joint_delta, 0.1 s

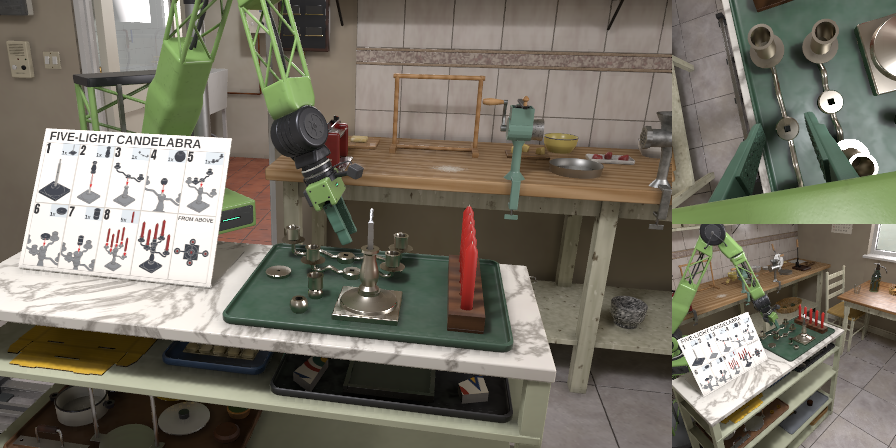R joints -4 27 130 86 14 62, 723 108 62, 35 27 -90, 63 -78 0, 52. Torso joints 572. Base. Camera 1585 -669 511, -71 61 -34, 65 76 1

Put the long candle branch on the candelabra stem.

R503527512644510345500
